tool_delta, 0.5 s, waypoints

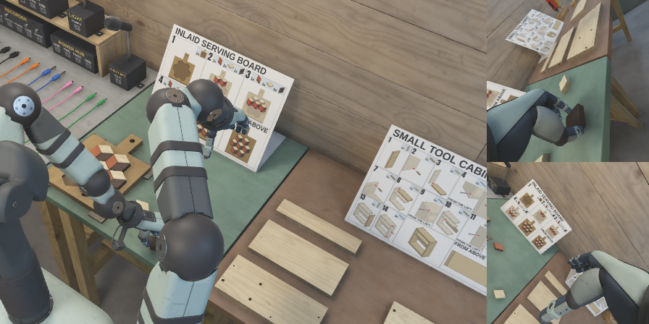R 32 731 731, 0 100 0, 53 0 85, 81, tips 13 -10 103, 18 89 104, 3 90 105, -11 90 102. L -108 1115 731, 1 100 0, -95 1 -32, 14, tips 13 -20 104, 13 -59 105, 5 -36 59, -9 -34 52. Base. Camera 1145, 8 73 68, 99 -10 0

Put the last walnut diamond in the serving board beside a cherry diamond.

R500499500500500500500 L455531463500500471486t500488497i502513497m500500496r500499496 B500500500
